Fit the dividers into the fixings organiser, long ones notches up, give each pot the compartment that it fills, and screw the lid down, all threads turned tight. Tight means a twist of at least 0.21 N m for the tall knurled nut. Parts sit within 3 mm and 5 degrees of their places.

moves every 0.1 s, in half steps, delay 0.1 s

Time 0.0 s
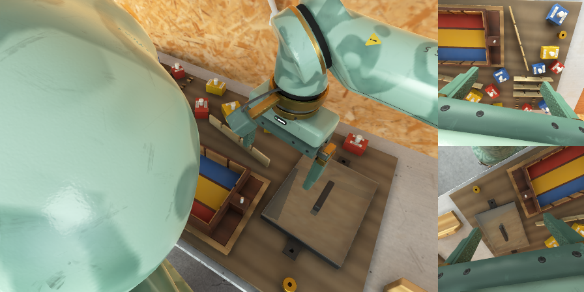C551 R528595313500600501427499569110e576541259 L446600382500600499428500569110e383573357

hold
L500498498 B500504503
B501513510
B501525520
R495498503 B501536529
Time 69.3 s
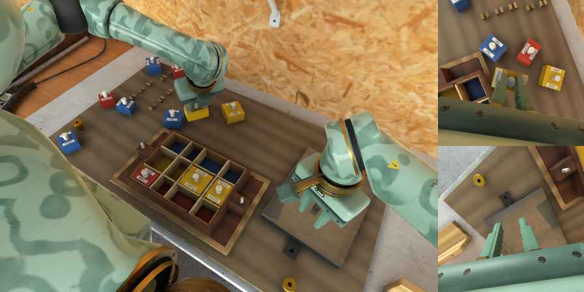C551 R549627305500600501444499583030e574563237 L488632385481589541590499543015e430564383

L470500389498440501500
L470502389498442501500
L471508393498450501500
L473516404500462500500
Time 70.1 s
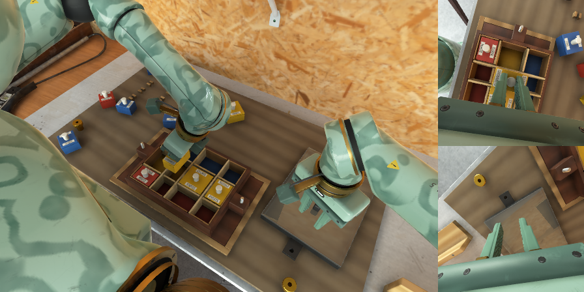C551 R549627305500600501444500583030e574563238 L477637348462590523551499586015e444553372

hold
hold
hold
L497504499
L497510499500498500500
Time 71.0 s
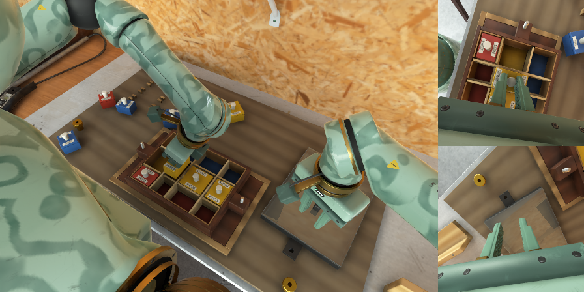C551 R549627305500600501444500583030e574563238 L477642348461590522549500587015e445557372

L498534501e503532505
L500526500e502526503
L500516500e501516502
L499506498e502506499
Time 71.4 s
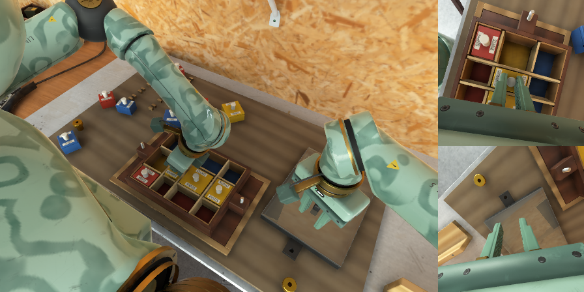C551 R549627305500600501444500583030e574563238 L477649348461590522549500587015e446563372

Le498506504
hold
L500500500
hold
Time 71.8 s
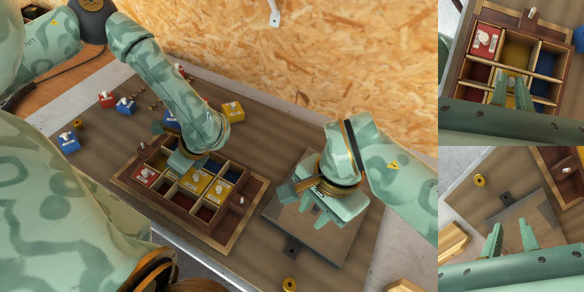C551 R549627305500600501444500583030e574563238 L477650348462590522549499587015e446564373

L500500500500500500516
hold
hold
hold
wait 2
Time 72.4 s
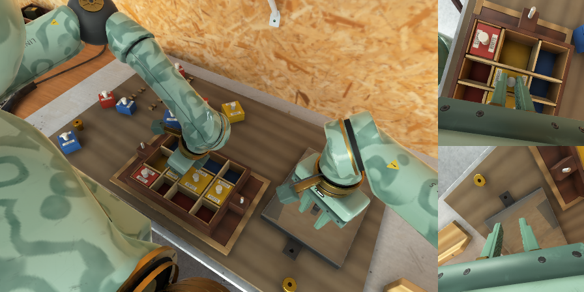C551 R549627305500600501444500583030e574563238 L477650348462590522549500587015e446564373

hold
hold
R498500501500500500506 L499496498
R493502516 L499480498
R489502535500504500500 L495462503500502500500
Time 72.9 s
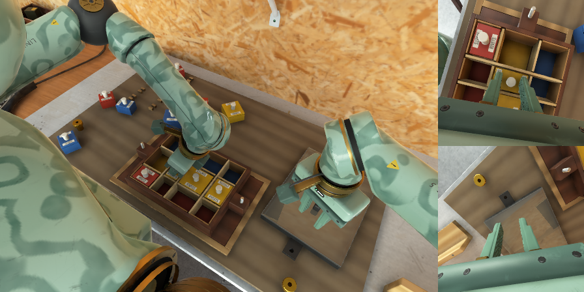C551 R549627305500600501444500583036e574563238 L477650348461590522549500587031e446564373

R480504562498516501500 L476456529498510497500
R472506584498530504500e499482600 L456462558496520493505
R465508598499544506500e492490611 L441478579494536490500
R465508602498554508500e488500605 L434492586490550488500
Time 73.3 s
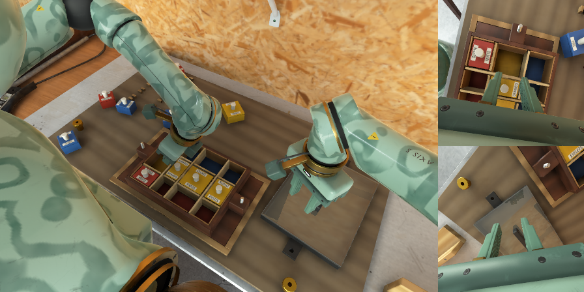C551 R545628317499600499453500588036e574560252 L473642354465591524555500583036e438558378

R464510601499560510500 L431500586487558487500
R463510603500562512500 L432500588485558488500
R463510603502564511500 L434500586484558489500
R464510605505564511500 L434500586483558492500
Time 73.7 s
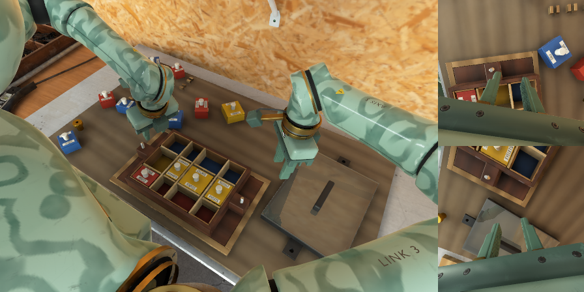C551 R538630338492600499492500600036e571562273 L460641372483596525583500556036e408564391

R466510604505562511500 L432500588482558495500
R466510604505562511500 L432498588481558496500
R464512605506564510500 L434498586481560496500
R464512605508564509500 L433500585482558497500
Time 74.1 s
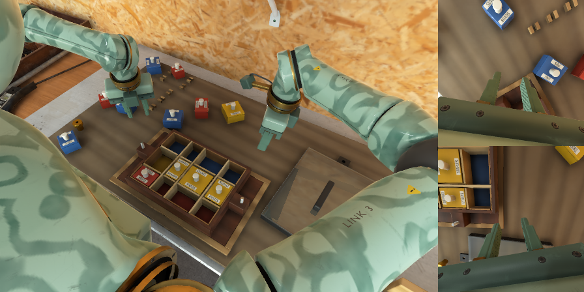C551 R531633359484599506536500593036e564567290 L446641390497599515598501518036e376573390

R467512606510564508500 L435502584482554502500
R469514605509564506500 L440506578485544502500
R468516603510564505500 L455514559491528501500
R468516603512560504500 L469520536497514499500
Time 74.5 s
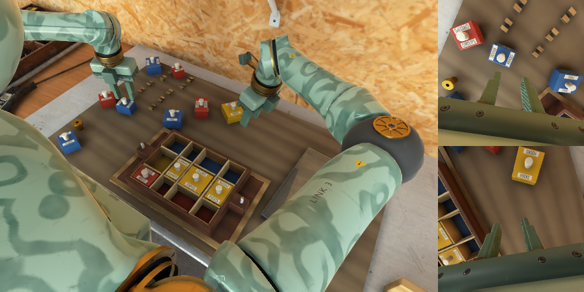C551 R523636381483597517573501568036e554573303 L433642408500600502598501481036e363577386

R468516600511552503500 L486512516
R471520594508540502500 L496504505
R478520570506524501500 L500500500501500502500
R488518545504510500500
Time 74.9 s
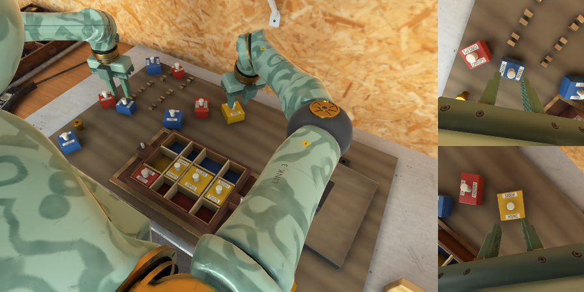C551 R517640402488595528593501537036e538579316 L428645413500600500597500475036e361578385

R497510521
hold
hold
hold
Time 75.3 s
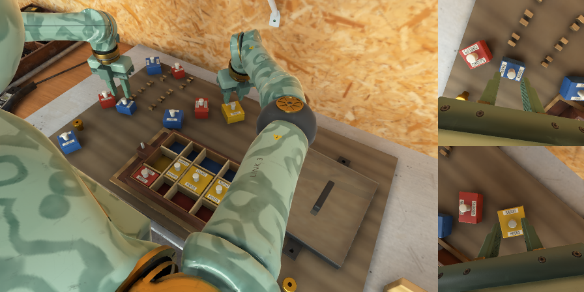C551 R515643408489595529594500533036e530581320 L428645413499600501597501475036e362578385

hold
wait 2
R501498502
hold
hold
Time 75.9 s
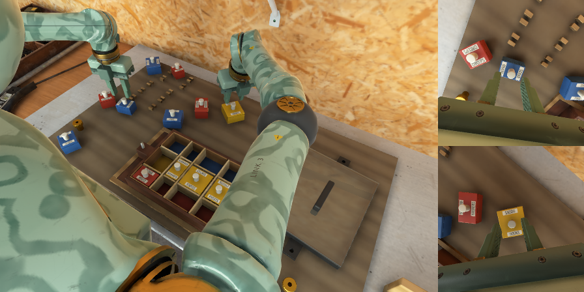C551 R515642408490595530594500533036e530581320 L428645413499600501597501475036e362578385

R499498498
R499500498
R501512497
R499528498
R499536498501502502500
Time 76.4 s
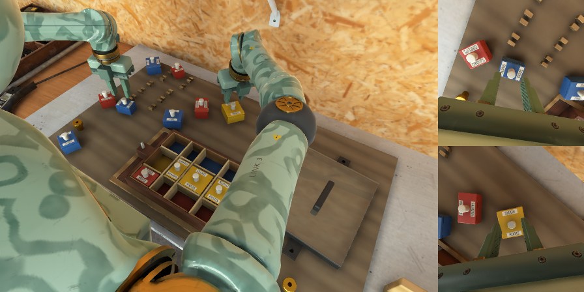C551 R515643408490595530594500533036e530582320 L428645413499600501597501475036e362578385

R498534497
R501520497
R501510497500500500473
R500502500
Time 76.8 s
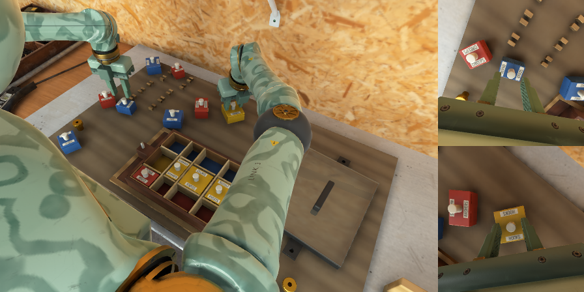C551 R515650408489595530595500532036e530586320 L429645413499600501597501475036e362578385

hold
hold
R499496498
R499482498500500500494
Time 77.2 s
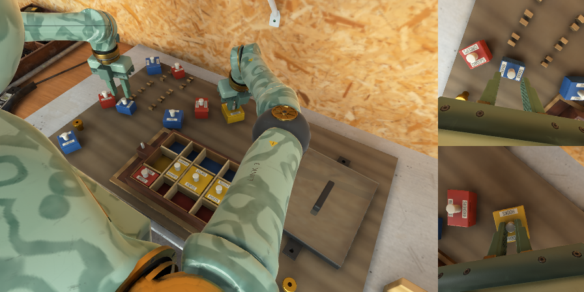C551 R515650408489595530595500533015e529586320 L428645413499600501597501475036e362578385

R499462498
R492434491
R481416481500502500500
R462424458500510500500
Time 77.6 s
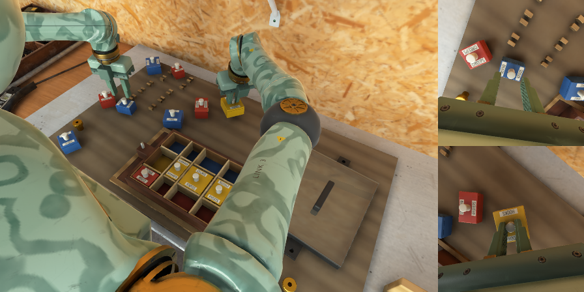C551 R514641407489595530595500532015e532582320 L428645413499600501597501475036e362578385

R441446436500520500500
R430468423500532500500
R426482419498542501500
R423494419498546501500
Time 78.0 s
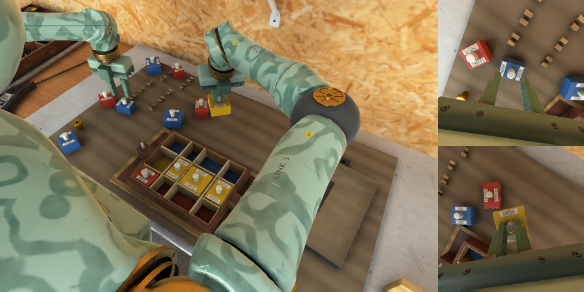C551 R502631394495595532599500516015e541572315 L428645413499600501597501475036e362578385

R423498419498546501500
R423498419498546501500
R423498419498546501500
R422500417500546500500
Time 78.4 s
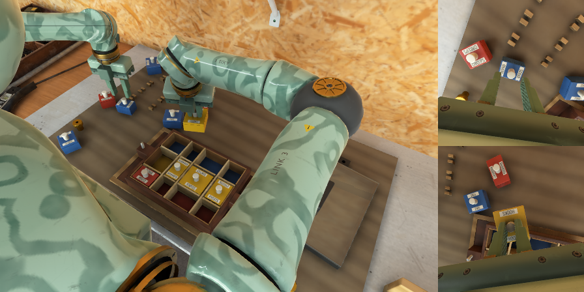C551 R486631377504595531599501483015e540568315 L428645413499600501597501475036e362578385

R422502417500546500500
R424508420500542500500
R432516429498534501500
R453526447497522499500
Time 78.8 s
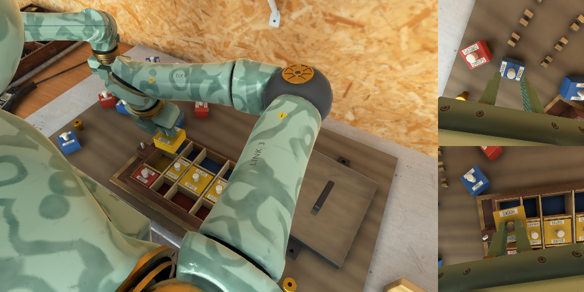C551 R471632361514595529589501454015e531567320 L428645413499600501597501475036e362578385

R474528469
R488518489
R495506496
hold
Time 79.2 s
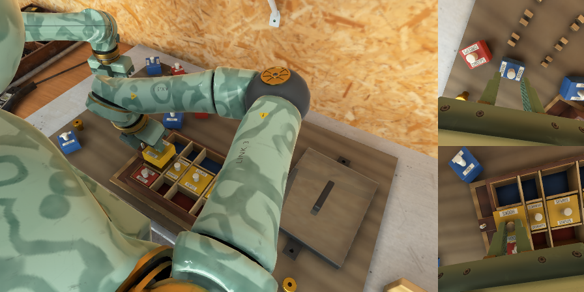C551 R466637355516595527585500448015e525570323 L429645413499600501597501475036e362578385

hold
R502502499501500502500
R502508499
R501518497
R499526498
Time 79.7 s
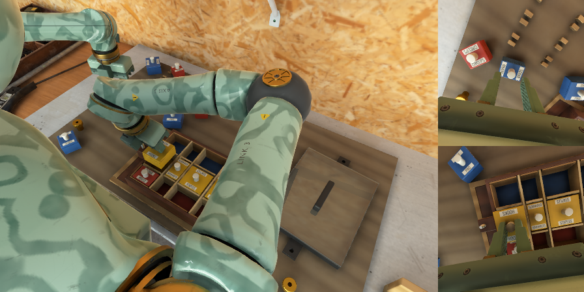C551 R466638355515595527585501448015e526571323 L428645413499600501597501475036e362578385

R499534498
R499536498
R499532498
R500524500
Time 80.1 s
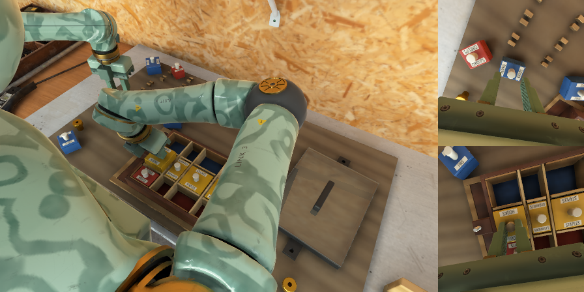C551 R466645355515595527585501448015e525575323 L428645413499600501597501475036e362578385

R502516499
hold
R499500498
hold
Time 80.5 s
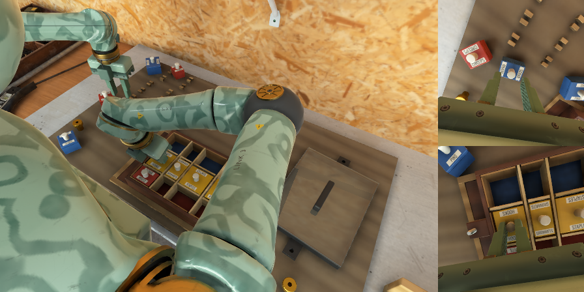C551 R466649355515595527585501448015e525578323 L428645413499600501597501475036e362578385

hold
R500498500
R500498500500500500515 L501500497
L502512499
R499496498 L502528499
R501482497 L500536500
